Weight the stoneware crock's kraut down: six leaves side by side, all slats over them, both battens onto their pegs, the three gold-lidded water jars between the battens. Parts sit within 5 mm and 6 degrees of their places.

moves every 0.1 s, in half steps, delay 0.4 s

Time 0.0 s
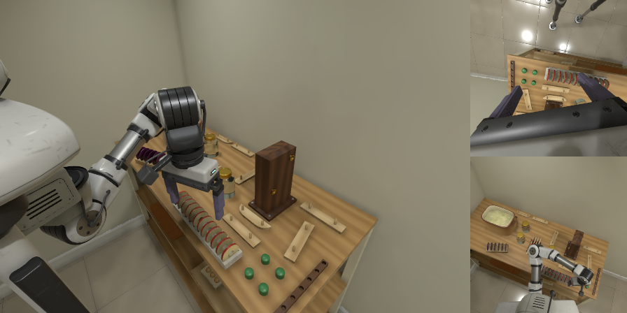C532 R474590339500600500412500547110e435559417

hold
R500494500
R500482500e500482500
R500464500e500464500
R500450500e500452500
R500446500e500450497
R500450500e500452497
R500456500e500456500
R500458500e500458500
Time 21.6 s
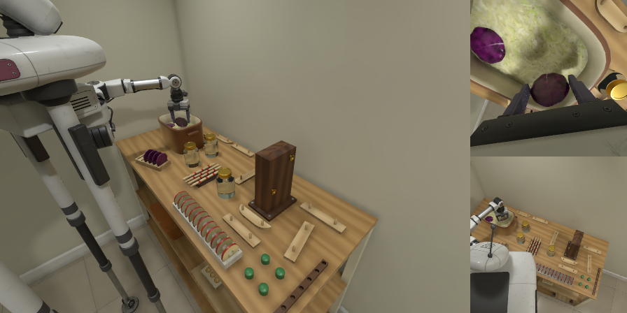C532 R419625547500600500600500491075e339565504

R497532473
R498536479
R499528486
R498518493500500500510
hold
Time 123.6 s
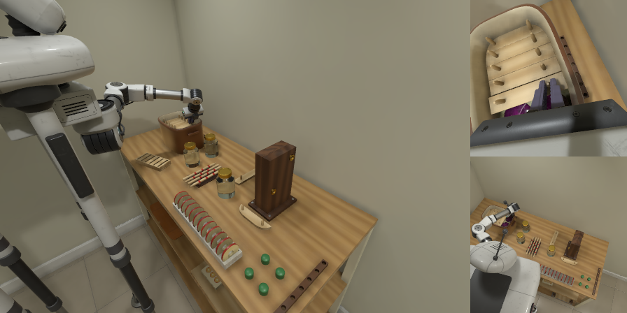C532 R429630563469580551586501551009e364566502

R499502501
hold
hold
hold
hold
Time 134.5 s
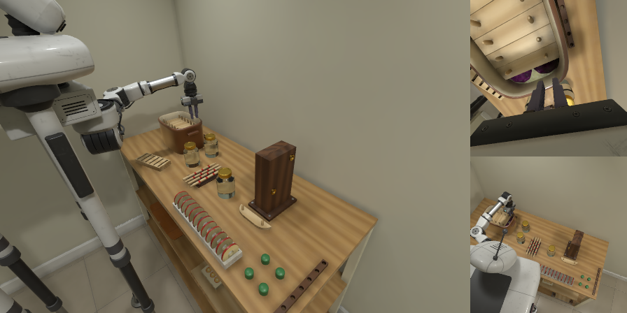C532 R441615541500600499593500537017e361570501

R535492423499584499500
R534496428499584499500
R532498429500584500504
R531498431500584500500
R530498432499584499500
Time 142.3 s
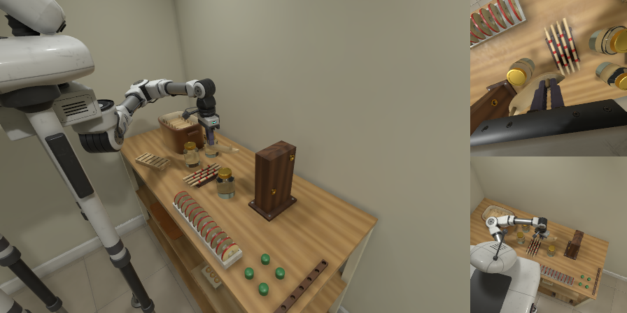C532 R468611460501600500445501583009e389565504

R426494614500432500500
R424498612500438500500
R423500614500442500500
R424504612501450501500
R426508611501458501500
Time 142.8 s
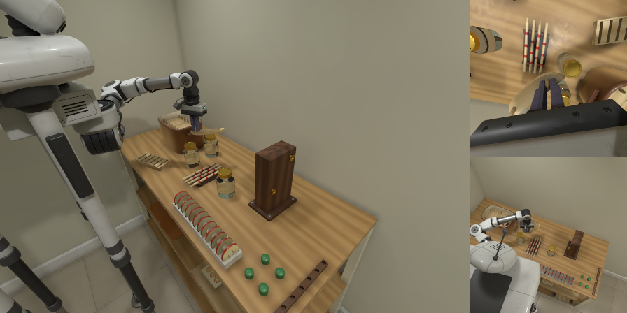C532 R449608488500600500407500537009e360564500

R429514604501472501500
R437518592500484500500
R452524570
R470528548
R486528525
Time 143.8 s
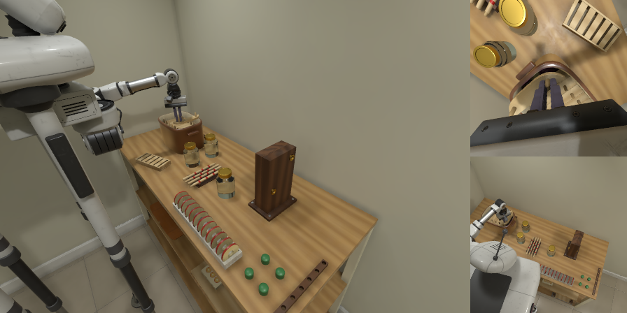C532 R420615533500600500401500483009e340569492

hold
R501518499
R501540499499500499500
R501556499
R500556500
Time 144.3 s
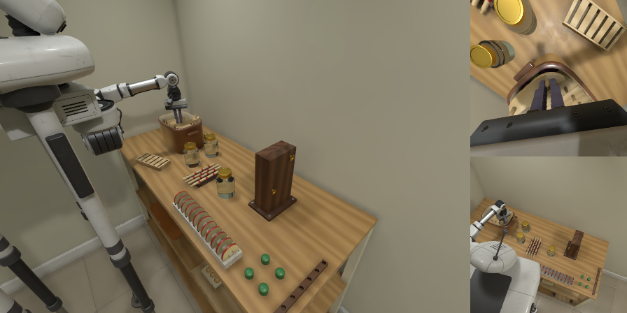C532 R420617533500600500401500483009e340570492

R499548499
R500536500
R500524500
R499516501500500500510
R499510501500500500507
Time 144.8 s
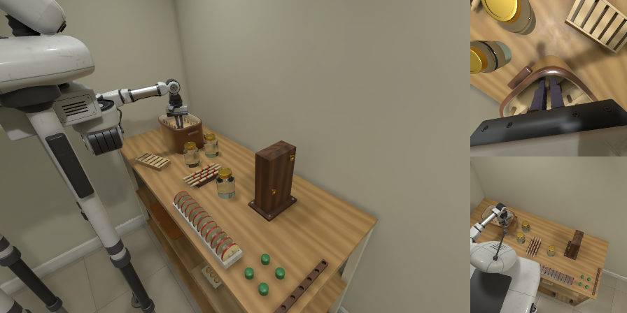C532 R420628533501600499401500483009e339575492

R500506500
hold
hold
hold
hold
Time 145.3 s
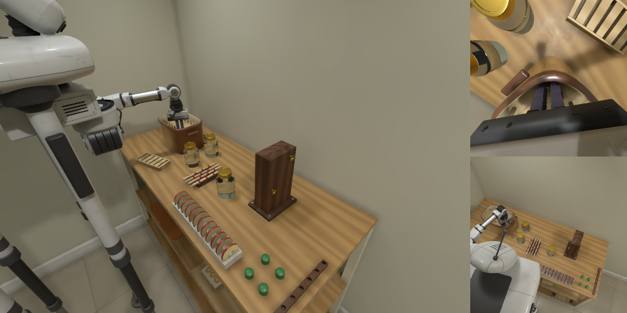C532 R420633533501600499401500483017e339578492

hold
R500480500
R501458501
R502436504
R503424511501498501505
R513412536503494503500
R524406563506488505529
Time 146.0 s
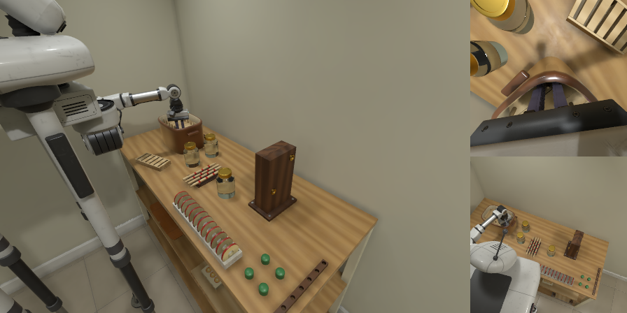C532 R420631533501600499401501483016e339576492

R536414588510484507500
R541428603513480509540
R545450617516476509540
R546472624519474509540
R547502627520474510500
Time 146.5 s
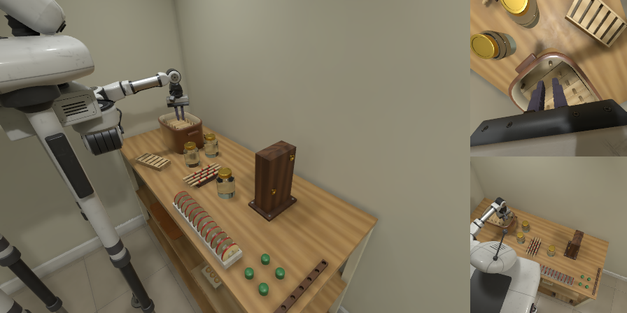C532 R423610541498600502403499478020e349563496

R545528623522474509500
R540562613520474508500
R534588599521476506500
R526610578519478506500
R518622557517482505500
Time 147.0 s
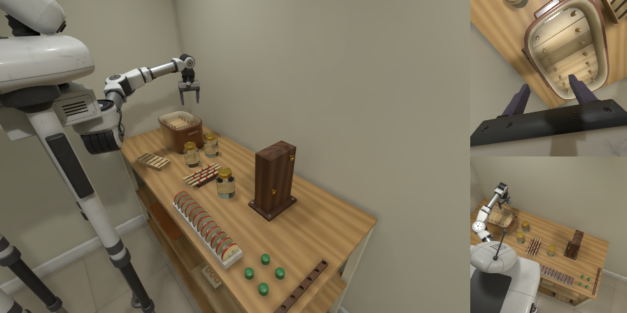C532 R434601567490599513408496460081e372558502

R512624538513488504500
R505618524511492502500
R502598513
R502576504
R501548501
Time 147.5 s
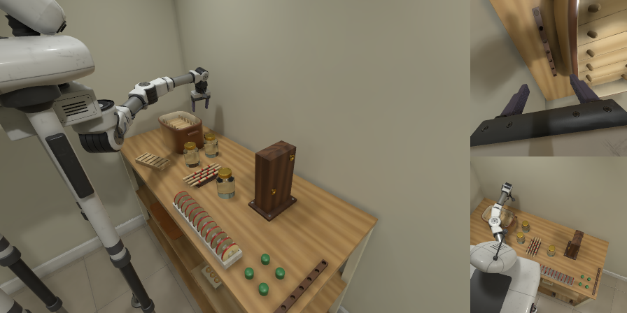C532 R442622589481595524418499442081e397569504

R501530501
R500516500
R500510500
hold
hold
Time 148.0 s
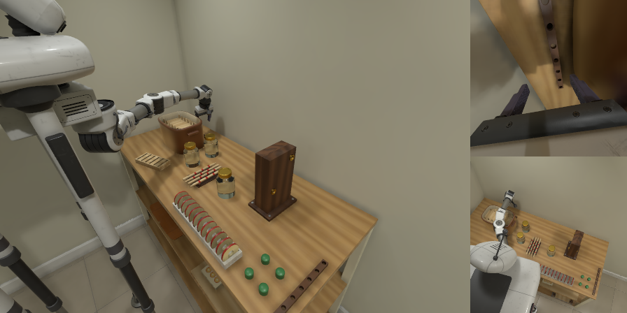C532 R443645593480594528421501439081e401581504

hold
R500524500
R497550500497498500500
R497570500
R499570501
R500554500
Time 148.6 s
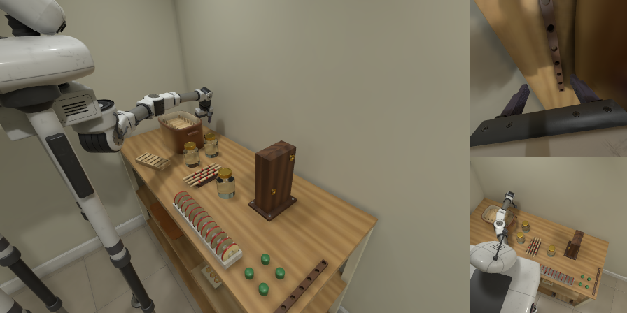C532 R443647593480594528421501439081e401582504

R500534500501500501460
R500516500503500500460
R500508500500500500460
hold
R503500500500500500460
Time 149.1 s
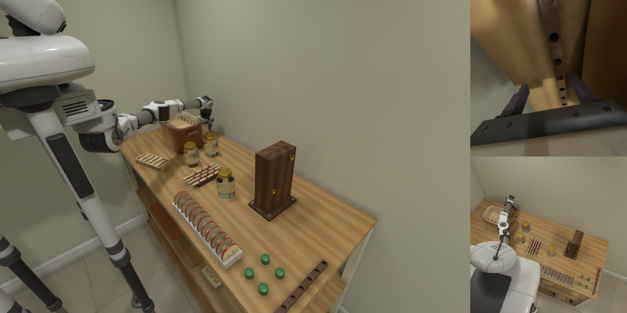C532 R443661593479594526421500439081e407590502

R500500500500500500460
R500500500500500500460
hold
hold
hold
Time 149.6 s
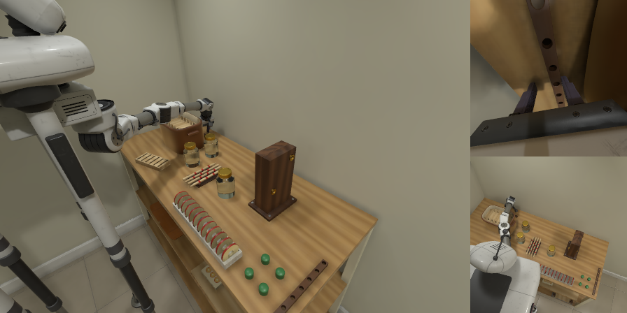C532 R443663593479594527421500439042e408591502

R500482500
R500460500
R499440501
R500434500
R500434500
R500434500
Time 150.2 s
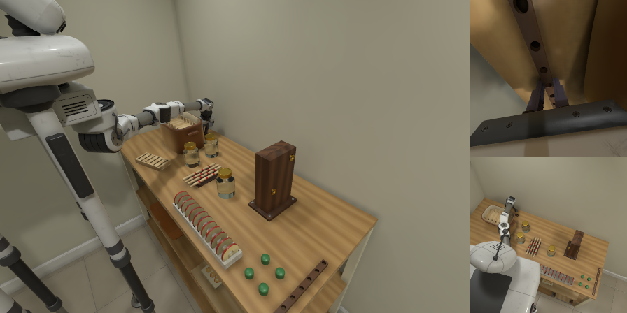C532 R443662593479594527421500439019e407590502

R500434500
R500432500
R500432500
R499432499
R494422492
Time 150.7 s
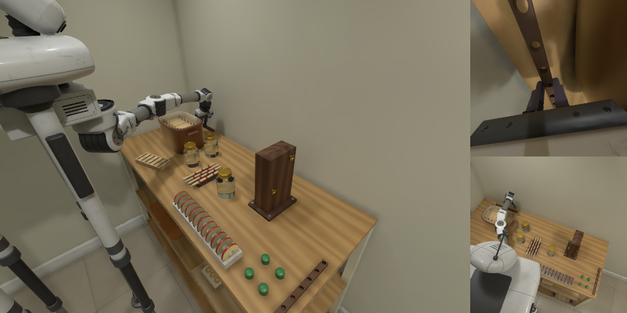C532 R443647593479594527421500439019e403582504

R485412484e456460500
R464408462e415452504
R442416442
R423434421500498500500
R415460412
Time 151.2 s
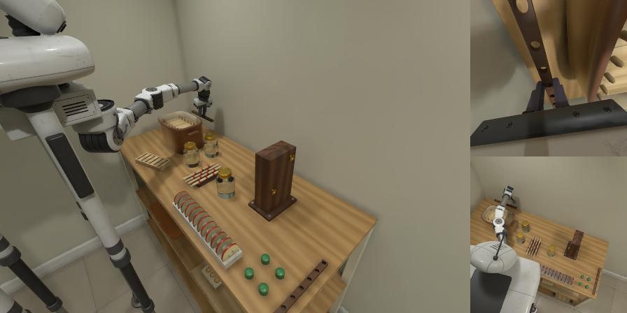C532 R442629592479594527421500439019e400572504

R418492414497498500500
R430516425
R451536447
R472542469
R488538486
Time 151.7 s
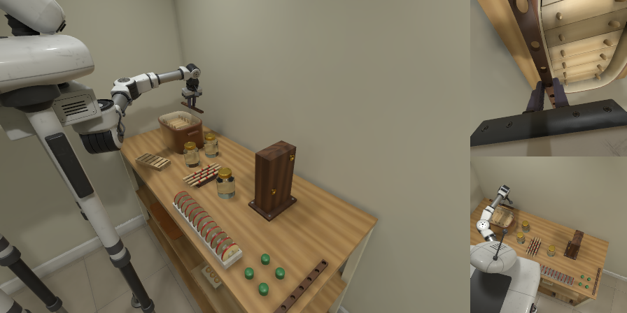C532 R428611578479594528421501438019e371561502

R496528496
R500518500
R500510500
hold
hold
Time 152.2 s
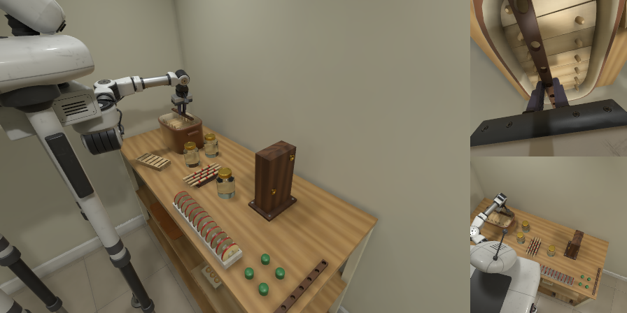C532 R417618566479594527422500438019e355563498

hold
R516504512
R531510523
R535522524
R525532517
R513532509
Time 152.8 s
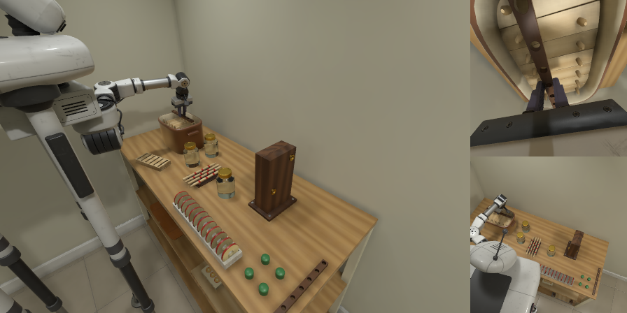C532 R417620566479594527422500438019e355563498

R504528504
R501528501
R500530500
R500528500
R500522500e497518500
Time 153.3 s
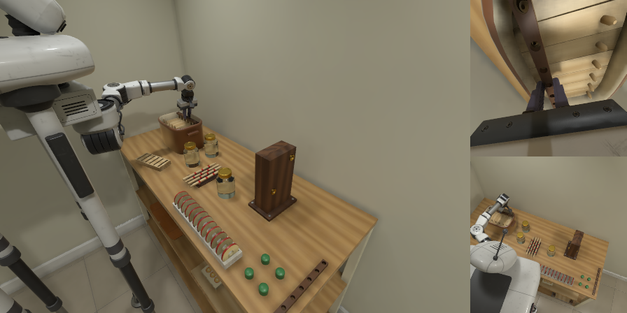C532 R423626570479594526422500438019e362567501

R500512500
hold
hold
R500502500500500500510
hold
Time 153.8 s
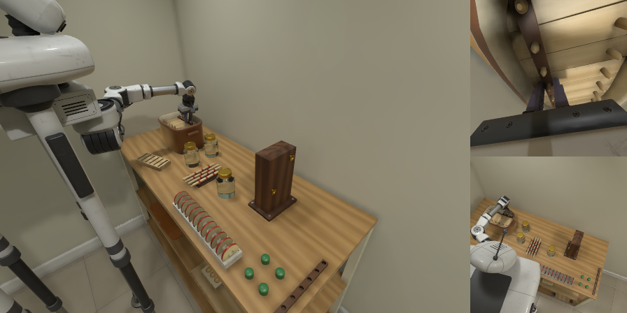C532 R423632570479594527422500438019e362570502

R500500500
hold
hold
hold
R500500500
hold
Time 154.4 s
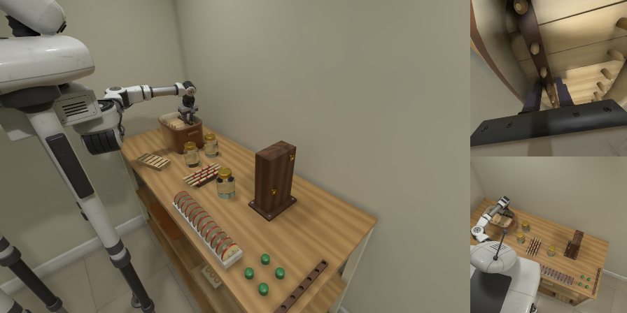C532 R423632570479594527422500438029e362571502

hold
R500480500
R501458496
R508444483
R518446462
R535456429499504499500
R548466400497508500500
R554480382494512500500
R557488376494516500500e503492500
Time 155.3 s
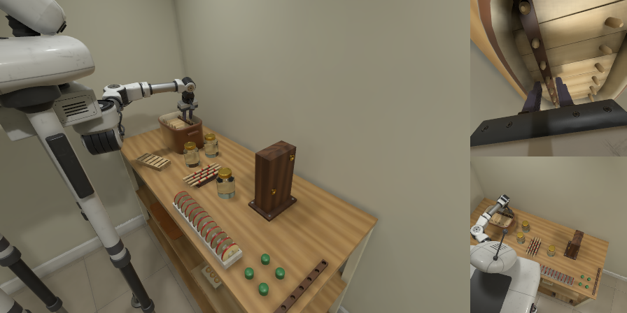C532 R424624568479594527422500438029e361565501

R558494374493518502500e509498502
R561498374493520502500
R561500374492522500500
R561502374492524500500
R561504374492526500500e541474505
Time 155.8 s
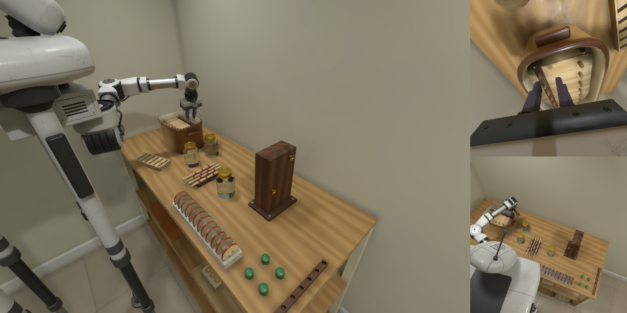C532 R434618545481595526417499444029e360561500

R561506374492528500500e553468505
R561506374492530500500e560476506
R561508374492530500500
R561508374493530499500
R561510374493532499500
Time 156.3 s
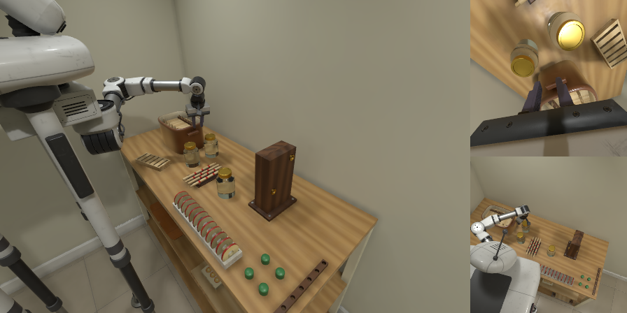C532 R449617514485596524408496462029e367559501

R560510376493532499500
R560510376493532499500
R560510376493534499500
R560512376493534499500
R560512376494534500500
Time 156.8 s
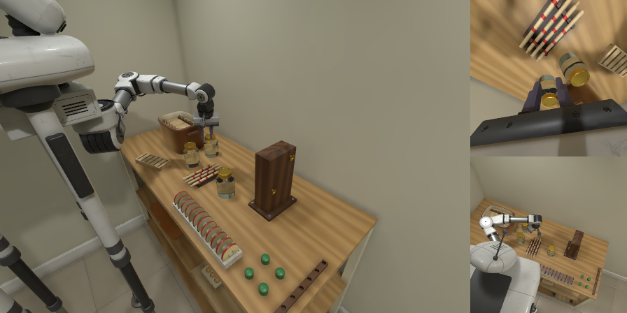C532 R464619482491597522401494487029e385556503

R560512376496534499500e616514468
R560512376496534499500e614516461
R560514376496534496500e614518450
R560514376497532497500
R560516376497532497500
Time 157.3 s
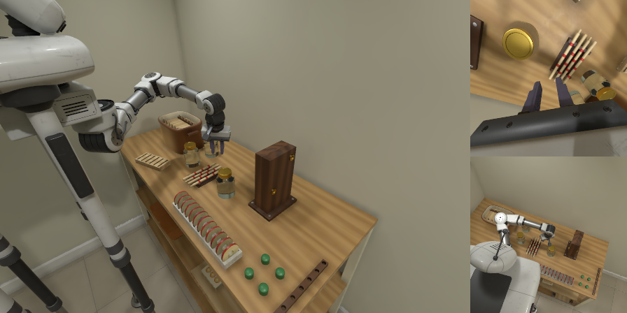C532 R478622451497598518401494516029e411557499

R560516376497530497500
R560516376497530497500
R560516376497528497500
R558516377498528496500
R558516377498526496500
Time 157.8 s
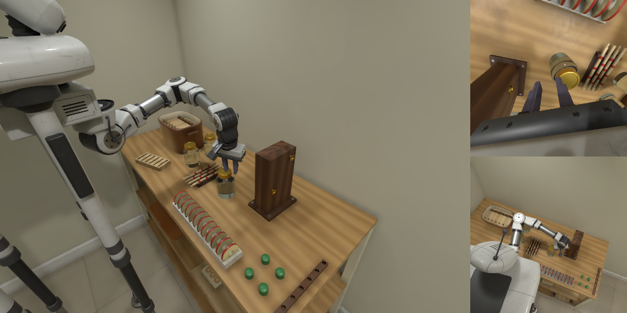C532 R494626416504599515411496546029e445561481

R558518377500524497500
R560520376500522497500
R560520376498520496500
R560522378498518496500
R558522380500516497500
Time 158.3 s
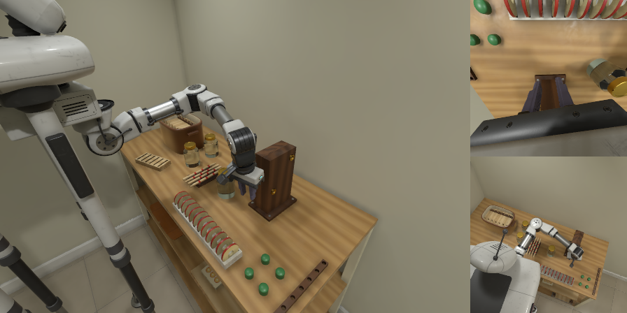C532 R507629388509599513423499564029e462564462

R558524380500510497500
R558526380500506497500
R555528387
R548530400
R538530423
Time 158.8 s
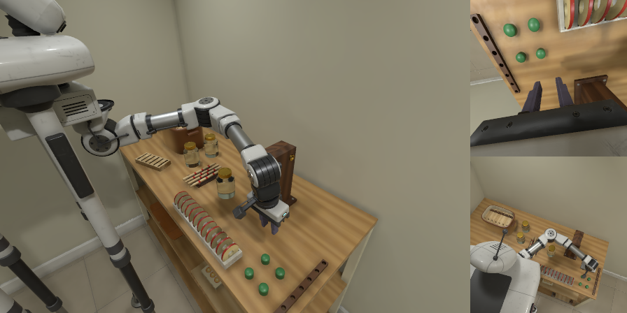C532 R522635354513599511436499577029e476570425

R527530446
R516526474
R508522491
R504514501
R501510501
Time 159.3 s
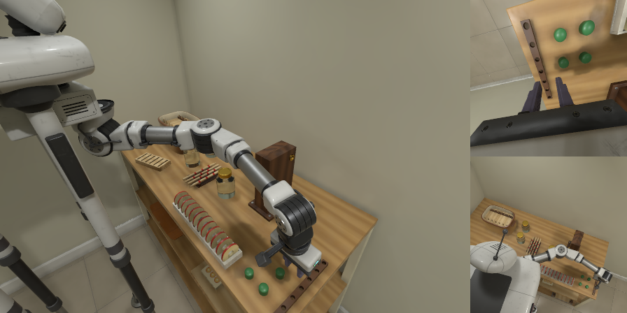C532 R533642330513598511438499578029e475576400

hold
hold
hold
R499524501
R500548503
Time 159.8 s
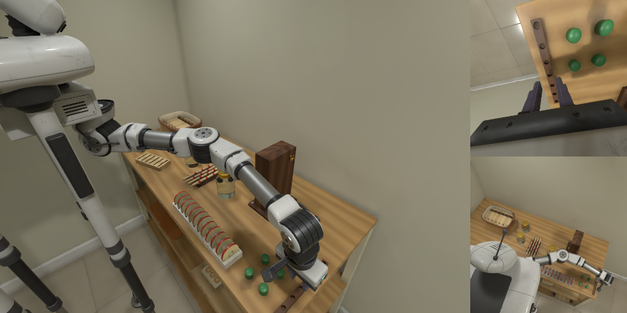C532 R535647327514598511437500578029e474579394

R500568503
R501568501
R500554500
R500534500499500501472
R500516500
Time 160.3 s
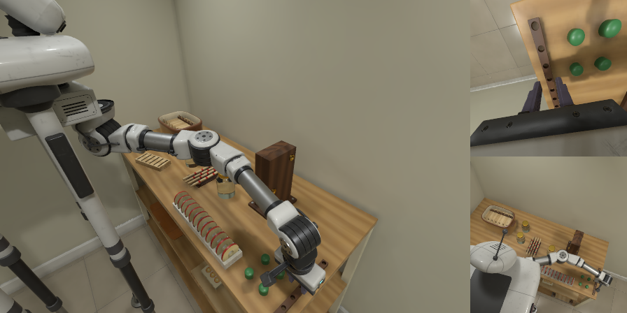C532 R535653327514598511437500578029e474581394

R500508500
hold
hold
hold
hold
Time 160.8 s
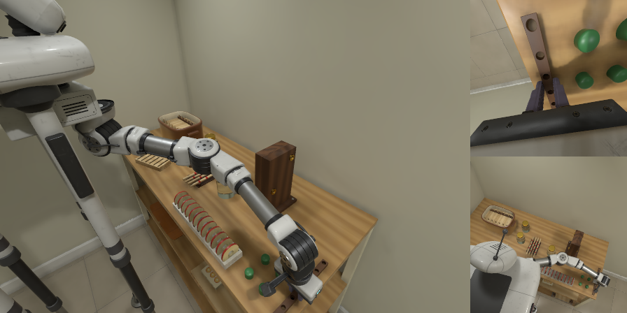C532 R535663328513599510437500578019e473587392

R499482499
R499460499
R500440500
R496436504
R477438517
R453444533
R426448554500494500500e513466604
R407452569499488501500
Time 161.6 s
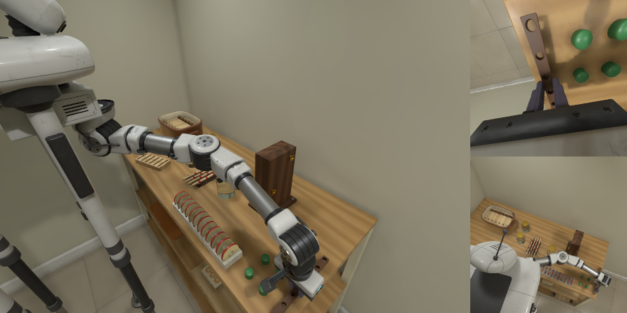C532 R535657327513599510437500578018e474584394

R399454581499484501500
R400458588500482503500
R405460592500480503500
R409462596497478503500
R414464603497476503500
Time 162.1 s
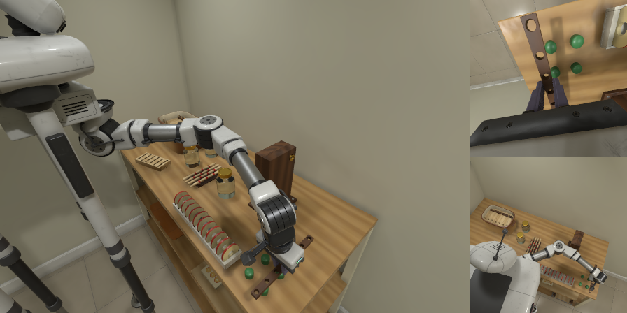C532 R521643337514599510435501576018e477575413

R418466607497474503500
R421468610500472503500e451484610
R426468614500472503500
R430468615499470504500
R433470618499468504500
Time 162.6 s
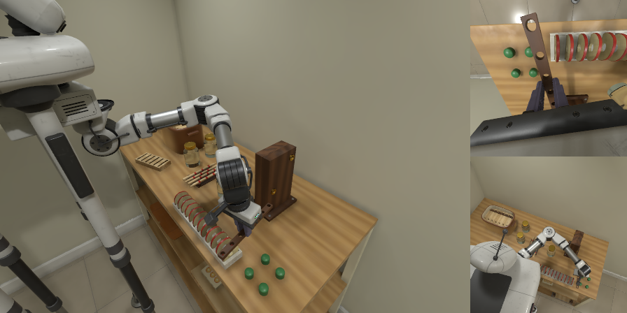C532 R499633360511599510423502564018e472567442

R436472620500468503500
R437472622499468501500
R442472623499466501500
R443474624500466503500
R445474626500466503500e363502578
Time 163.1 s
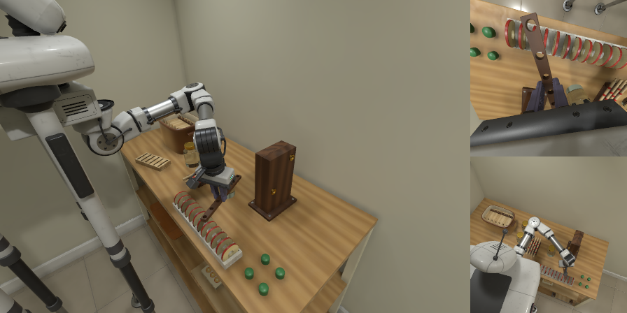C532 R481625388507599511410501543018e456562470

R446474624500466503500
R447476625501464501500
R449478627501464501500
R450478628501466501500e337474521
R449478627501468501500e342470504
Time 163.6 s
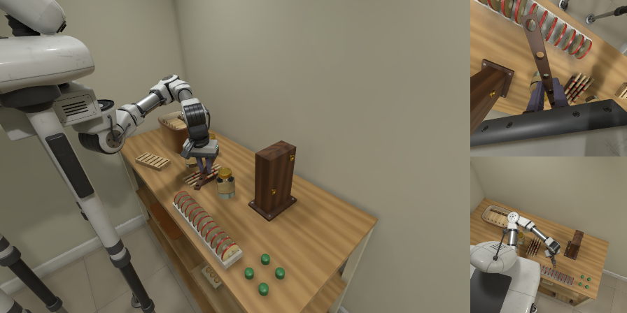C532 R466618419503599512401501516018e426559494

R449478627503468503500
R449480627501468501500e372500486
R450482628501468501500e377472471
R449484627503470500500e390474467
R447484625504472501500e409488469
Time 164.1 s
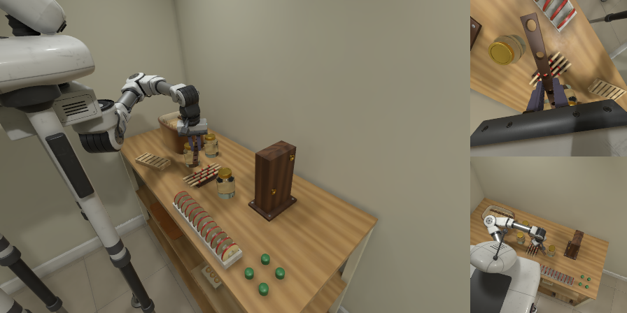C532 R454612450498599512401500487018e387557503

R447486625504474501500
R447490625504476501500
R446490624503476500500
R444492623503478500500
R443494624503480503500
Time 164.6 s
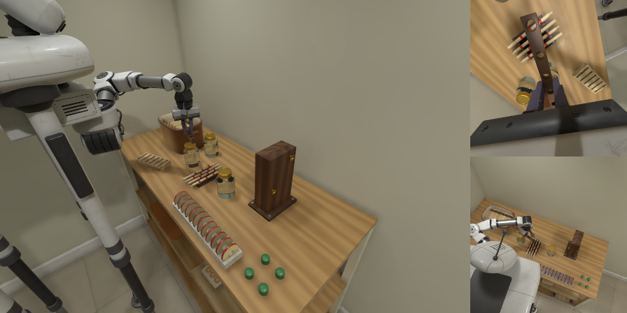C532 R442608482494599512408500461018e357554497

R443498624503484503500
R442502623503486500500
R440510622503490500500
R440516619
R445528610
